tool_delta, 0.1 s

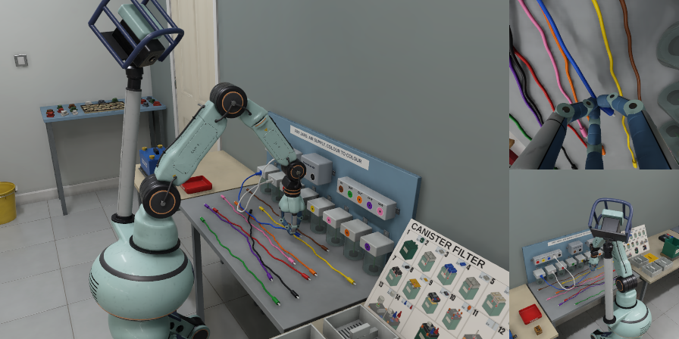R 136 812 1434, -1 100 0, 94 1 -33, 0, tips 0 -1 146, 10 8 145, -6 5 148. Base. Camera 871, 0 37 93, 100 0 0

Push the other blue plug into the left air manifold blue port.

R504497483500500497563t500540461i459475451m545473437 B500500500
